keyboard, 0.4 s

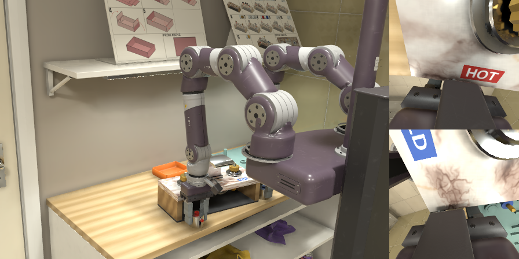R 284 662 1428, 0 100 0, -53 0 85, 46. L 32 661 1210, 1 100 -1, 85 0 52, 46. Base. Camera 686, 1 29 96, 100 -4 0

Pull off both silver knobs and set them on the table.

R> z17 L> z16
